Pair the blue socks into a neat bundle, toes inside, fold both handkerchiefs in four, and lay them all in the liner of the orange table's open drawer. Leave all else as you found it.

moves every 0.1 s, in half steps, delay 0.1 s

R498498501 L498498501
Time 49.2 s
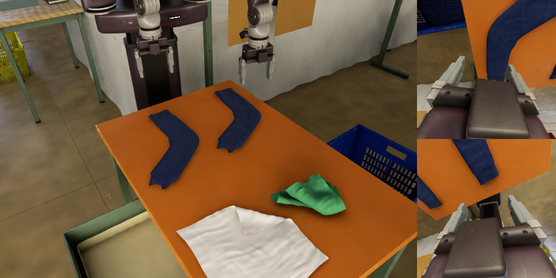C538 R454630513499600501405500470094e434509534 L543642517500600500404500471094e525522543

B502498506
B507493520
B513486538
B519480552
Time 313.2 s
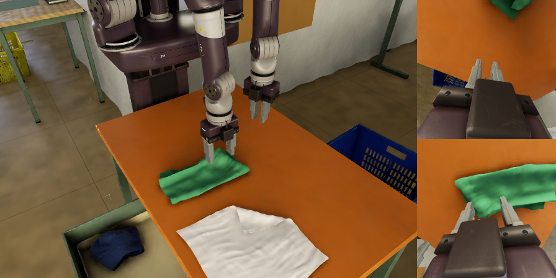C538 R503657430500600500415500448060e488531439 L537646460501600501425500566023e530522474

R405498468500498500500 L443522467498534501500
R410506471 L440522467498534501500
R422520477501498502500e461516444 L439524465498532501500e473516489
R440534482e473532450 L440524467500528500500e453530479
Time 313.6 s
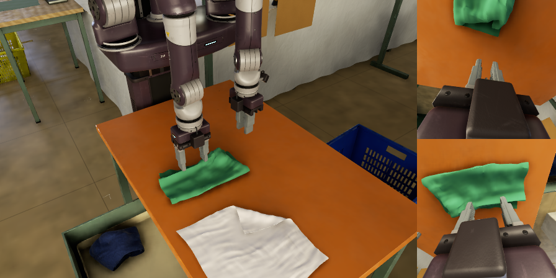C538 R486657424500600500415500447060e479530432 L526651454500600500441500581023e523526470

R465546490 L447522471500524500500
R485548497 L457520477498520501500
R497540503 L466514482498514501500
R501528504 L475508489498510501500
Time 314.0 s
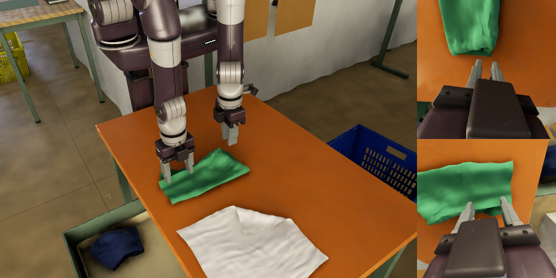C538 R477666421500600501416500446060e475538424 L515656447500600501457500590023e514531466

R501514504 L486504496498506501500
hold
hold
R500502500
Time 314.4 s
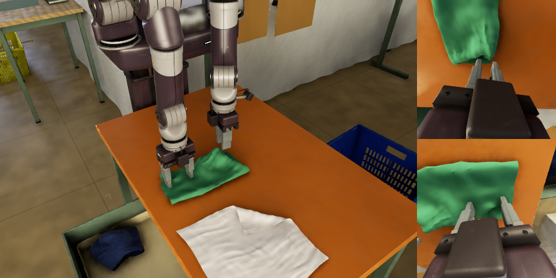C538 R477669422499600500416500446060e476542423 L512657446500600500462500592023e512533466

hold
hold
L501498502
hold
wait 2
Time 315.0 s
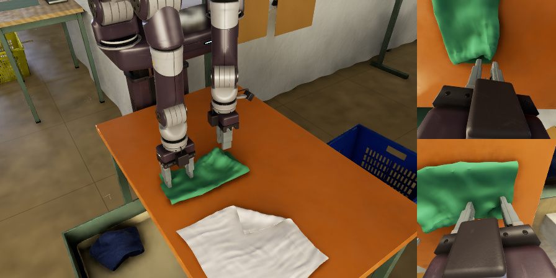C538 R477669422499600500416500446060e476542423 L512657446500600500462500592023e512533466

L497518505500500500503
L495540510
L495544510
L497536505
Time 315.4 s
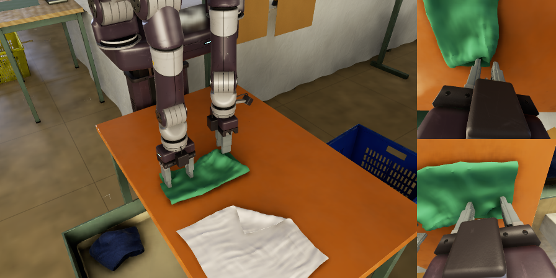C538 R477669422499600500416500446060e476542423 L511663447500600501462499592026e511537464

L498528504
L498518501499500498500
L500510503
hold
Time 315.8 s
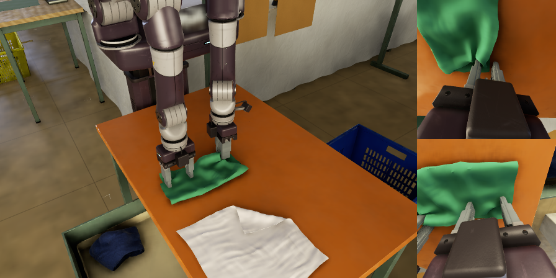C538 R477669422499600500416500446060e476542423 L511668447500600500462500592026e511543463

hold
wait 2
L500498500500500500495
hold
L500500500500500500495
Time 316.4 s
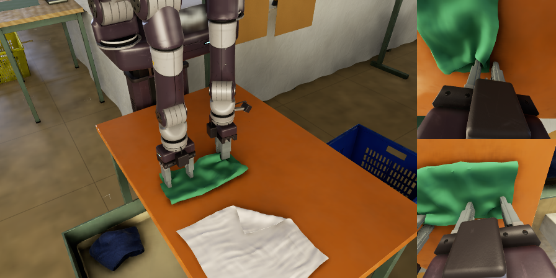C538 R477669422499600500416500446060e476542423 L511668447500600500462500592023e511543463

L500500503
L500498503500500500495
hold
L500498500500500500496
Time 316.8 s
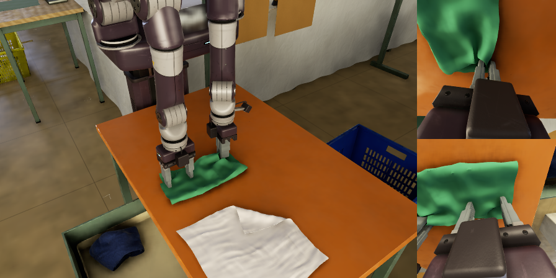C538 R477669422499600500416500446060e476542423 L511668447500600500462500592013e511543463

hold
L500500503500500500497
L500500503
L500500503500500500497
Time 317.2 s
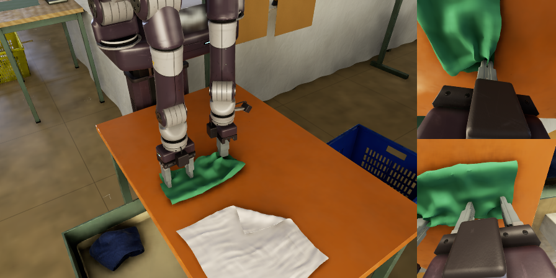C538 R477669422499600500416500446060e476542423 L511668447500600500462500592002e511543463

hold
hold
L500498500500500500504
hold
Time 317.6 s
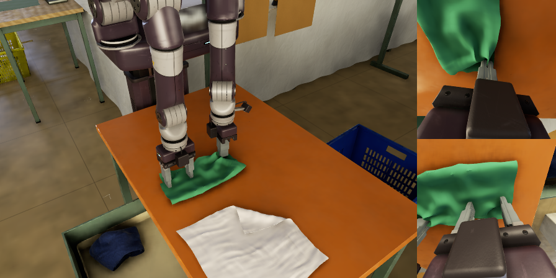C538 R477669422499600500416500446060e476542423 L511668447500600500462500592002e511543463

hold
L500500503
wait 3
L501490510491500502500
L504482520483500501500
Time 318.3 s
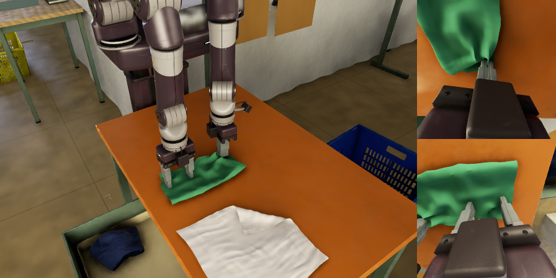C538 R477669422499600500416500446060e476542423 L511668447500600500462500592002e511543463

R500502503499500498500 L507484523474500501500
L505492522472500500500
L507494520470500499500
L507494518470500499500
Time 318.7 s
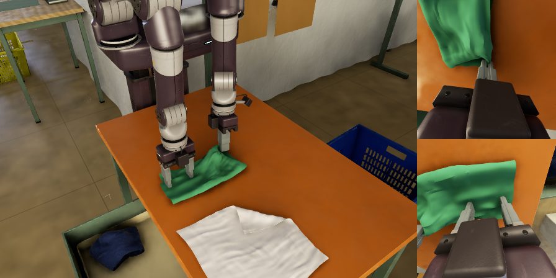C538 R477669422499600500416499446060e476542423 L512666451499599484462515591002e512540466

L504496515482500500500
hold
hold
hold
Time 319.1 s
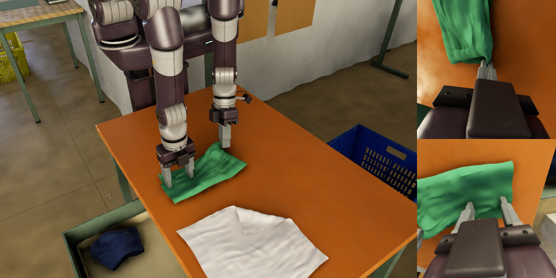C538 R477669422500600500416500446060e476542423 L512665453499595470462527588002e512541467

hold
L503506503494500500500
L505512503490500501500
hold
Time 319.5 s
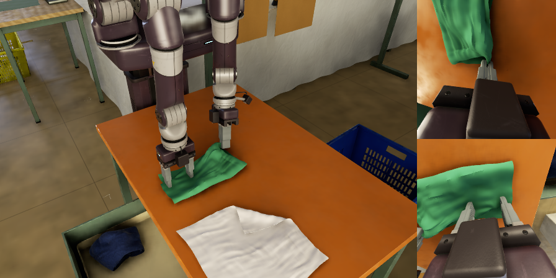C538 R477669422500600500416500446060e476542423 L512666453499595468462529587002e512542467

L504502502497500500500
hold
hold
L501500504502500499518
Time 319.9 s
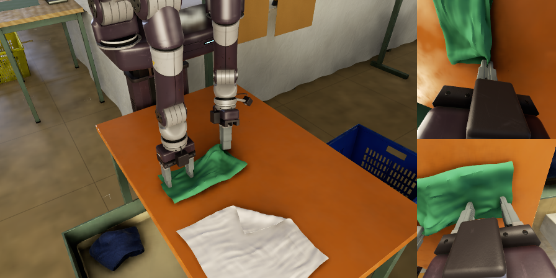C538 R477669422500600500416500446060e476542423 L513667453499594465462532587002e513544467

hold
hold
hold
R500498500 L501494502
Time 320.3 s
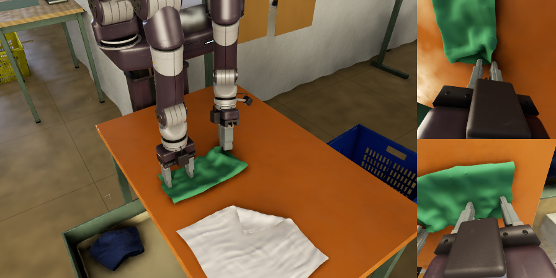C538 R477669422499600500416499446060e476542423 L513667453499594466462531587020e512544467

R500480500 L503472510503496500500
R503460503 L509448516508492501500
R518448509 L518440519518482503500
R537448516 L531444518526472506500
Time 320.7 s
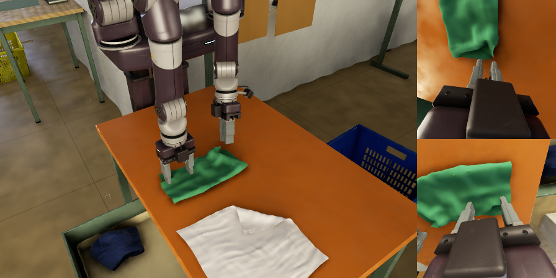C538 R478664422500600500416500446060e475538424 L515660455500595470458527587020e513538468

R558462522 L544456518528464508500
R569476526 L551468520524460506500
R574484526e539492549 L555476524517456504500e525484505
R574486529e537494550 L557480527511452504500e548478507
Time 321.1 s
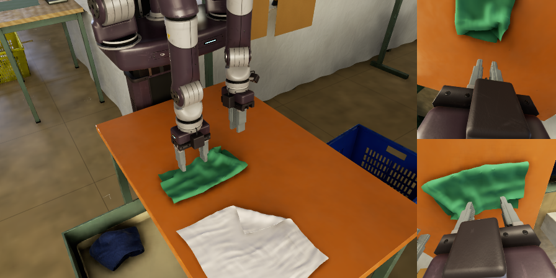C538 R490657426500600500416500447060e482531432 L524651458501599487436511576020e521526472

R573490530e539498546 L558482532510452505500e553482513
R572494533e541502539 L560480531508454504500e552484519
R568500534e538508536 L558482532508454504500e549486521
R560502531e530512532 L556482529508454504500
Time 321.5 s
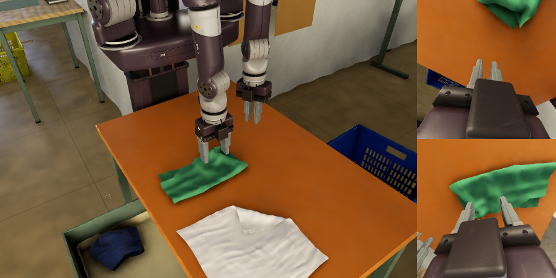C538 R507656433499600500416499446060e492531444 L538647465501600495411504546020e534521476

R548504525 L552484527508456504500
R535502520 L546486524507462502500
R520500512 L527492516504476502500
hold
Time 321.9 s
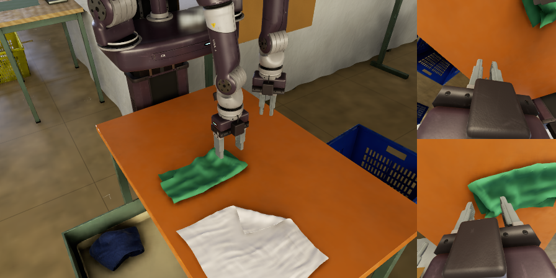C538 R515656437499600500416499446060e496532448 L547645470500600499403500523020e540519480

L498498501
hold
hold
hold
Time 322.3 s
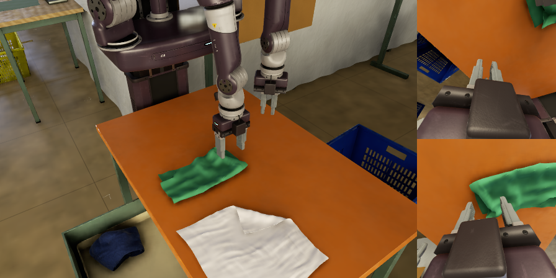C538 R515657437500600500416499446060e496533448 L547644470500600500402500522020e541518480

hold
L499500498
hold
hold
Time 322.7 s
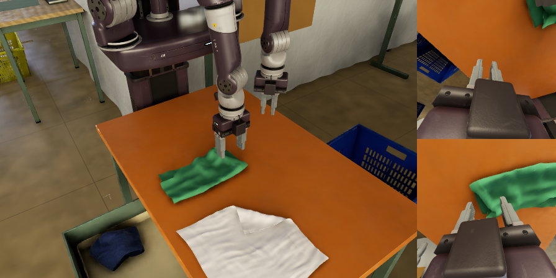C538 R515657437500600500416500446060e496533448 L547645470500600500402500522020e541519480

L498498501
hold
R498510504500498500488
R502530509
R502544512501496502500
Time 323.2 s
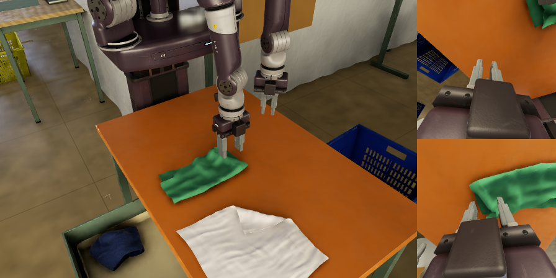C538 R515659437500600500416500446048e497535448 L547645470500600500402500522020e541519480

R502546512501496502500
R501542507500496500500
R500534506
R498526504
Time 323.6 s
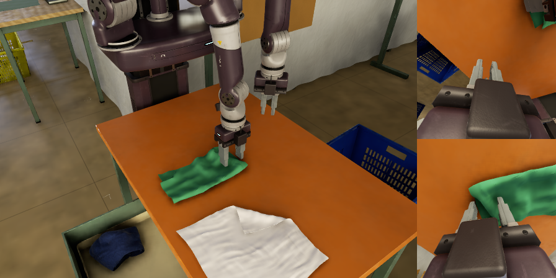C538 R516669439499600500417499444048e500544448 L547645470500600500402500522020e541519480

R498518501
R497514500
hold
hold
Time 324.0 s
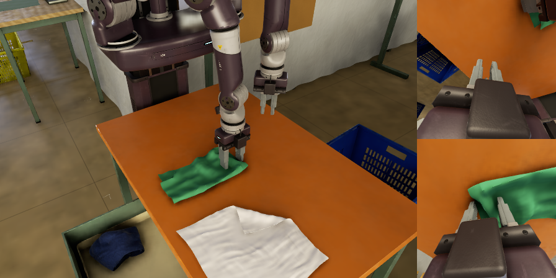C538 R516670439499600500417499444048e500545448 L547645470500600500402500522020e541519480

hold
hold
R497514500500500500495
hold
R496514501500500500495
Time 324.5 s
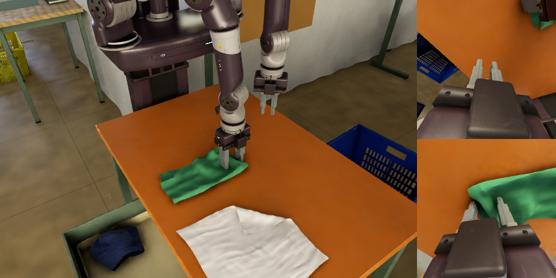C538 R516670439499600500417499444044e500545448 L547645470500600500402500522020e541519480

hold
R496514501501500502495
hold
R497514503502500499495
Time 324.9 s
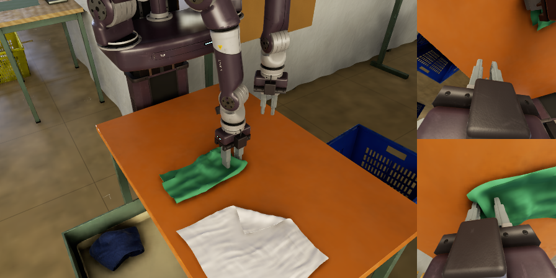C538 R516670439499600500417499444035e500545447 L547645470500600500402500522020e541519480

hold
R496514501500500500495
hold
R497514503502500499495
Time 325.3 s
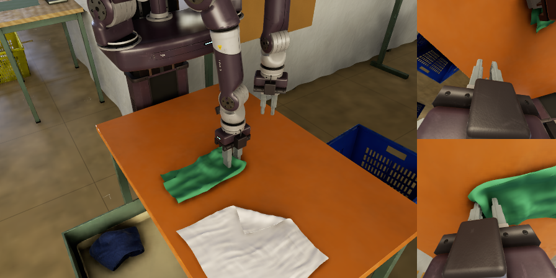C538 R516670439499600500417499444026e500545448 L547645470500600500402500522020e541519480

hold
R497514503500500500495
hold
R497514503503500500495
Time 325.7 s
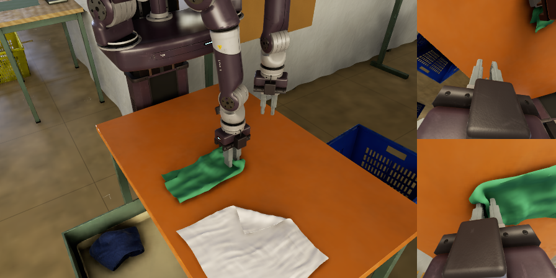C538 R516670439499600500417499444017e500545448 L547645470500600500402500522020e541519480

hold
R497514503500500500495
hold
R495514504502500499497
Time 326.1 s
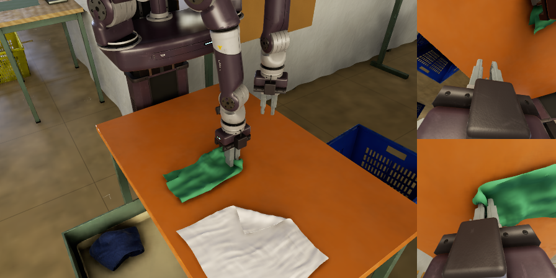C538 R516670439499600500417499444009e500545447 L547645470500600500402500522020e541519480

hold
R495514504500500500497
hold
hold
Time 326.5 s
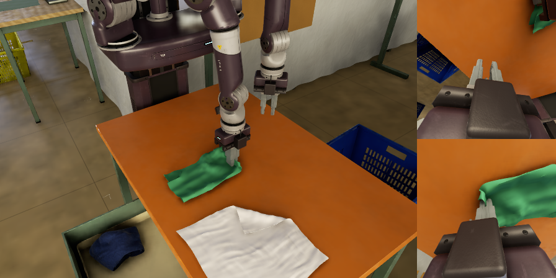C538 R516670439499600500418499443003e500545447 L547645470500600500402500522020e541519480

hold
hold
R497514503503500500504
R494504502
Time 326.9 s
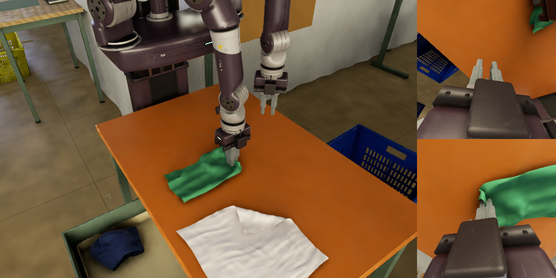C538 R516670439499600500418499443003e500545448 L547645470500600500402500522020e541519480

R493488501500500500500
R492468499499500498500
R490454498
R493462498
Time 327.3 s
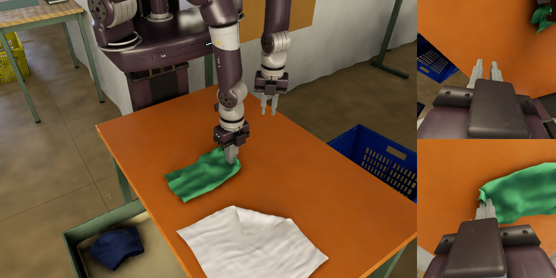C538 R515664438500600500418500443003e499539448 L547645470500600500402500522020e541519480

R494482500
hold
R500500500
hold
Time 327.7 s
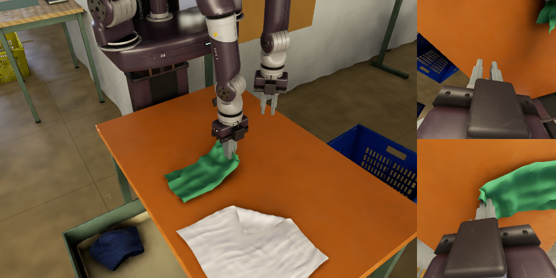C538 R514662438500600500418500443003e498537448 L547645470500600500402500522020e541519480

hold
hold
R478478487
R460458471502500499500
R448450460505502496500
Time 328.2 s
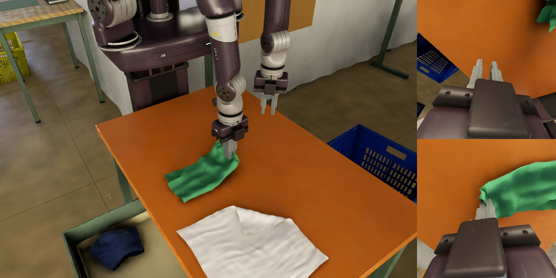C538 R513661437500600500418500443003e497536447 L547645470500600500402500522020e541519480

R440454457508500494500
R436464455511500488500
R433474452513500484500
R433490452516500479500
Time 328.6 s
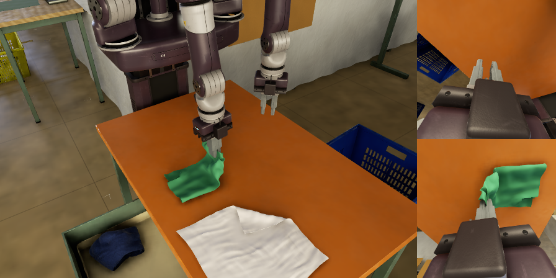C538 R500651427507600507418510444003e479527437 L547645470500600500402500522020e541519480

R434502453519498476500
R441516458519498473500
R449526465519500473500
R457532471519500473500
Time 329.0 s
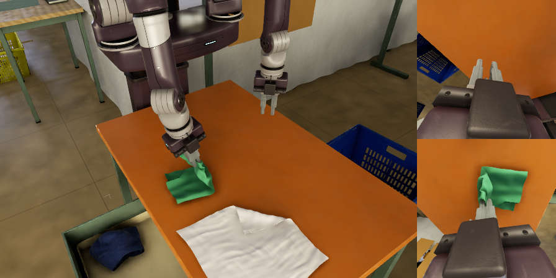C538 R489652419522596519421529446003e464531429 L547645470500600500402500522020e541519480

R462534474521500472500
R466536479519500470500
R470538481518500472500
R477540485518500475500
